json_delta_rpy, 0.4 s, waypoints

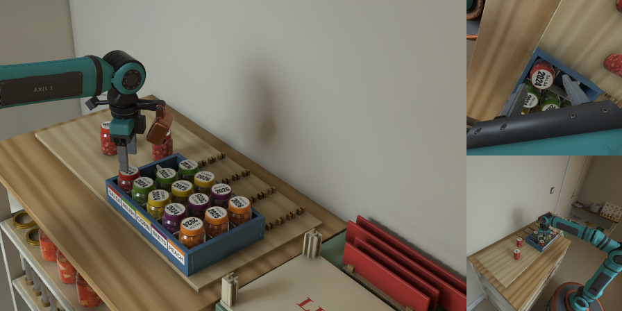R 617 157 144, 0 0 -100, 46 89 0, 68. Camera 371 -1114 946, 32 79 -53, 93 -36 3

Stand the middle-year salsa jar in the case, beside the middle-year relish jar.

{"arm": {"position": {"x": 50.2, "y": 64.5, "z": 38.0}, "rotation": {"roll": 0.0, "pitch": 0.1, "yaw": 0.0}}}
